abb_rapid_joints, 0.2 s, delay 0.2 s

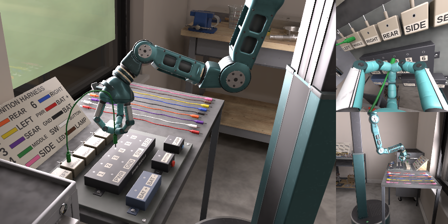R joints 6 5 103 29 -68 161, 481 51 891, 5 27 -96, -95 -28 -13, 0, tips 0 -10 138, 4 2 137, -9 5 137. Torso joints 761. Base. Camera 434 888 1397, -11 -88 -46, -99 9 6
MoveAbsJ [5.5,4.9,102.8,28.9,-67.6,161.3], vmax, fine, tool0;
g_MoveTo 0.1;
Set_thumb [0.0,-9.8,137.7];
Set_index [4.0,2.3,137.3];
Set_middle [-9.2,5.3,137.3];
Set_torso [760.8];
Set_base [0.0,0.0,0.0];

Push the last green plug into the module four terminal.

MoveAbsJ [5.3,4.5,101.4,29.1,-65.9,160.6], vmax, fine, tool0;
g_MoveTo 0.0;
Set_thumb [0.0,0.2,130.4];
Set_index [-8.9,-5.6,126.2];
Set_middle [2.8,-1.7,127.2];
Set_base [0.1,0.0,0.0];
